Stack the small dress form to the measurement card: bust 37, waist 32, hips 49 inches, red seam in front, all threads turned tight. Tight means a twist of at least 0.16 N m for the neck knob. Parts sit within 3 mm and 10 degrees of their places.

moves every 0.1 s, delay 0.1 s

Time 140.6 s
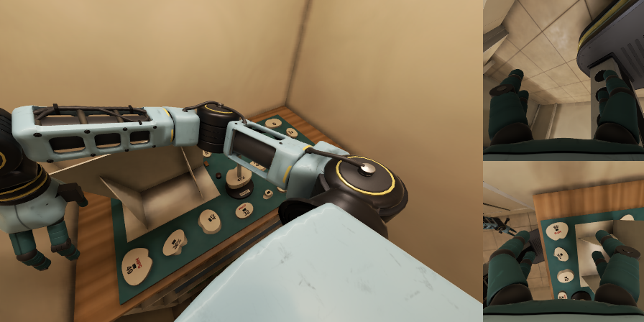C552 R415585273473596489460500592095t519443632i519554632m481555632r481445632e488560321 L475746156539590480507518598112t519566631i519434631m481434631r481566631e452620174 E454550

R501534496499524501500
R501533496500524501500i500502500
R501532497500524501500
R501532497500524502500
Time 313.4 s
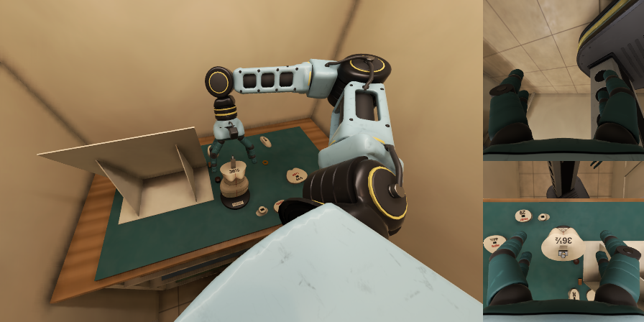C552 R494594330512591461405500470106t519439631i519561631m481562631r481439631e562542339 L475746156538590480507518598112t519566631i519434631m481434631r481566631e451620173 E454550

R509490542500479500500e485492503
R515506542500475499500
R520516541501474499500
R524523539501473499500
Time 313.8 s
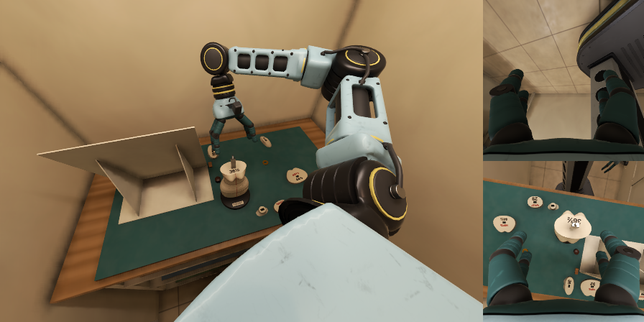C552 R497590343520591464414499450106t519439631i519561631m481562631r481439631e558540340 L475745156539590480507518598112t519566631i519434631m481434631r481566631e451620172 E454550

R527527538501474500500
R529531537501473500500
R531533536501473500500
R531535536501473499500e504507500
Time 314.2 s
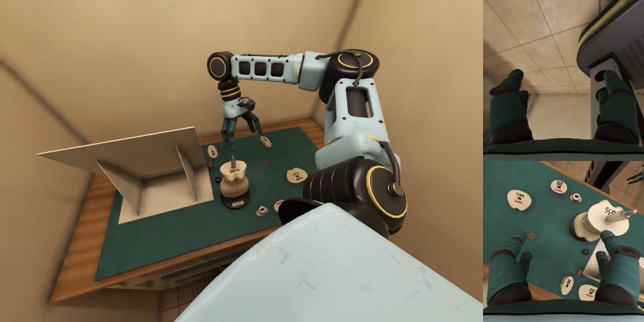C552 R504597355528591470429499430106t519439631i519561631m481562631r481439631e559542341 L475745156538590480507518598112t519566631i519434631m481434631r481566631e451620172 E454550

R532536536501474499500
R532536536501474499500
R533537537501473500500
R534538537501473500500
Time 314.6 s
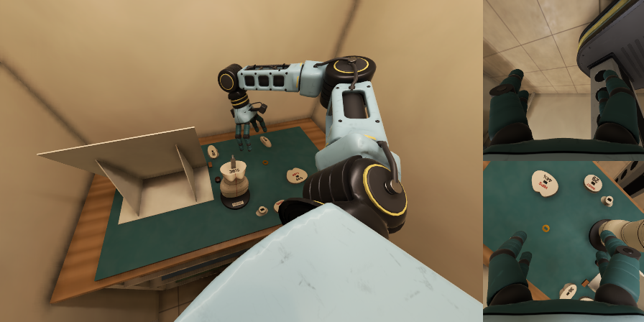C552 R513609367536591480452499412106t519439631i519561631m481562631r481439631e559545341 L475745155538590480507519598112t519566631i519434631m481434631r481566631e451620173 E454550

R534538538501473500500
R535539540501473500500
R534537541501474500500
R533535542502475500500
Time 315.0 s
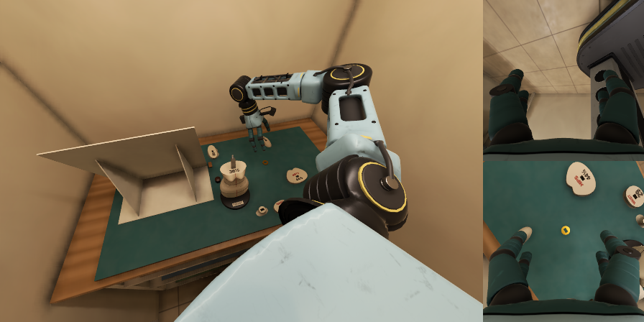C552 R525623381540591492483499402106t519439631i519561631m481562631r481439631e561550341 L475745155538590480507519598112t519566631i519434631m481434631r481566631e451620173 E454550

R529530539502478500500
R525523533502482500500
R518515524501487500500e500510500
hold
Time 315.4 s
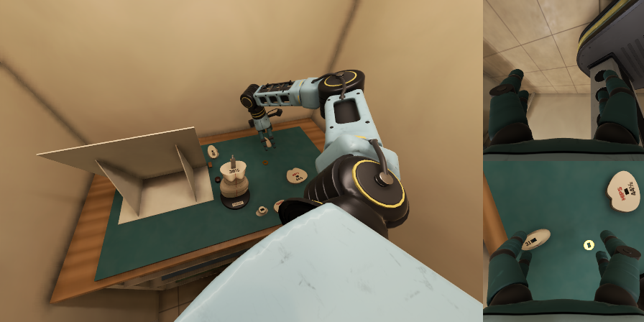C552 R534632394540591501505499400106t519439631i519561631m481562631r481439631e560553341 L475745155538590480507519598112t519566631i519434631m481434631r481566631e451620173 E454550

R505503505
hold
hold
hold
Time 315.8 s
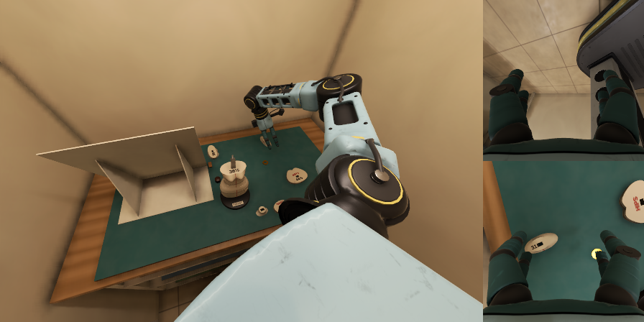C552 R536633396540591504510499401106t519439631i519561631m481562631r481439631e560554341 L475745155538590480507519598112t519566631i519434631m481434631r481566631e451620172 E454550

B500501501
B504505510
B510514527
R497498499501500499500 B517525546
R494498499 B521532558
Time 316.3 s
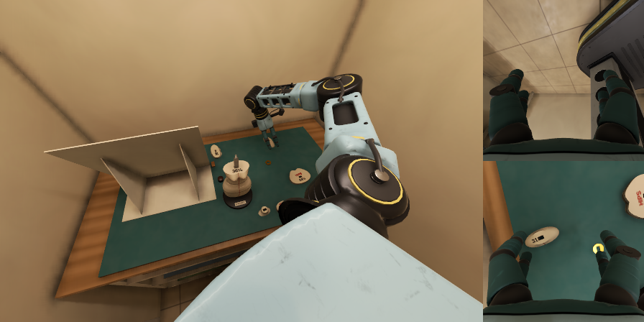C552 R534634396539592504510500401106t519439631i519561631m481562631r481439631e553554341 L473745155538590480507519598112t519566631i519434631m481434631r481566631e447620170 E454550

B523534562
B521532558
B517526547
B510516530
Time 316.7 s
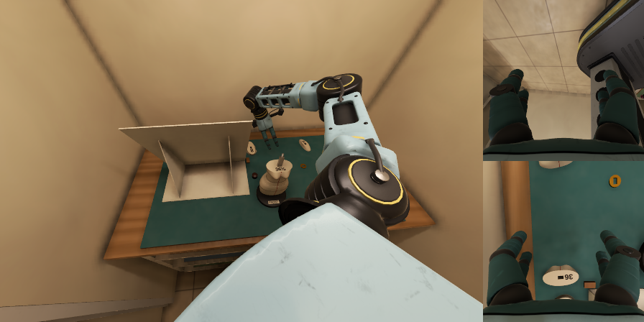C552 R536633396541591504510500401106t519439631i519561631m481562631r481439631e562554341 L476745155539590480507519598112t519566631i519434631m481434631r481566631e452620172 E454550

hold
hold
hold
hold
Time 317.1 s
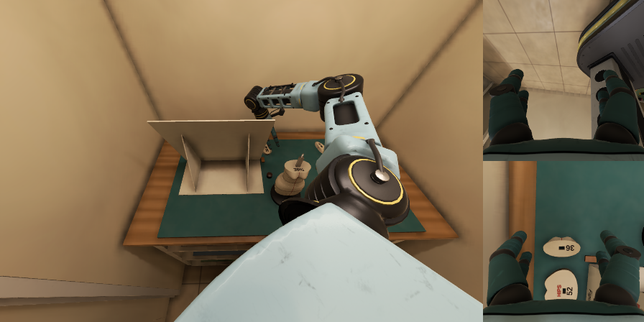C552 R536633396541591504510500400106t519439631i519561631m481562631r481439631e560554341 L475745155538590480507518598112t519566631i519434631m481434631r481566631e451620173 E454550

hold
hold
hold
hold
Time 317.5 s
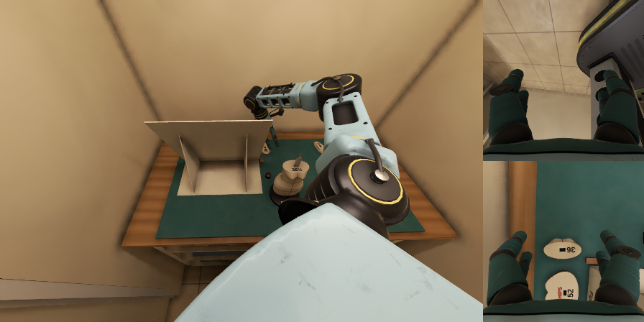C552 R536633397541591504510500401106t519439631i519561631m481562631r481439631e561554341 L475745155539590480507519598112t519566631i519434631m481434631r481566631e451620172 E454550

hold
hold
hold
R498506499
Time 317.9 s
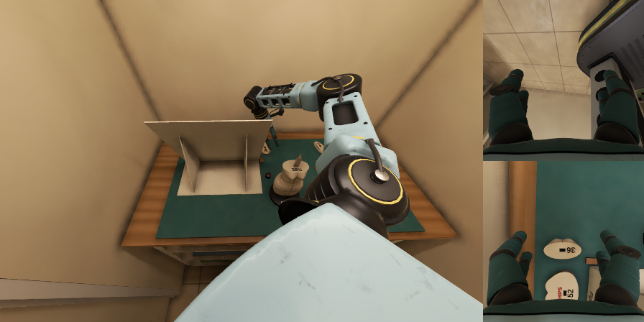C552 R535633396541591504510500401106t519439631i519561631m481562631r481439631e560554341 L475745155538590480507519598112t519566631i519434631m481434631r481566631e451620172 E454550

R497512499
R497512499
hold
hold
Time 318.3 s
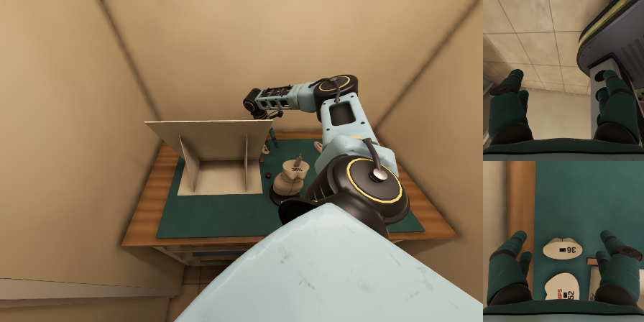C552 R535636397541591504510500400106t519439631i519561631m481562631r481439631e558555342 L475745155538590480507519598112t519566631i519434631m481434631r481566631e451620172 E454550

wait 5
R500499498
hold
hold
hold
R500507500
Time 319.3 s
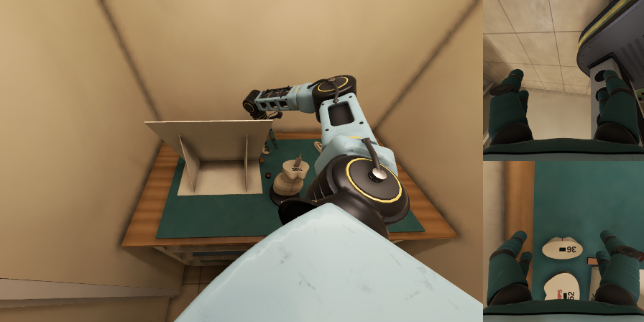C552 R535637396541591504510500401106t519439631i519561631m481562631r481439631e558555342 L475745155538590480507519598112t519566631i519434631m481434631r481566631e451620172 E454550

R500516501
R500525501
R500529500500500501500
R500527500
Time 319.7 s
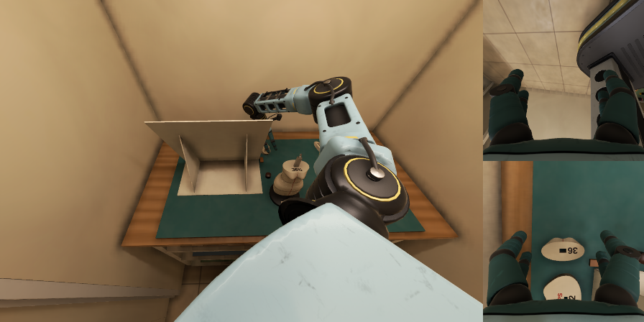C552 R535641397541591504510500400106t519439631i519561631m481562631r481439631e556557342 L475745155538590480507519598112t519566631i519434631m481434631r481566631e451620172 E454550

R500522499t500505500i500494500m500495500r500505500
R500514499t500512500i500488500m500489500r500511500
R500508498500500500500t500511500i500488500m500489500r500511500
R500503499t500511500i500489500m500490500r500511500
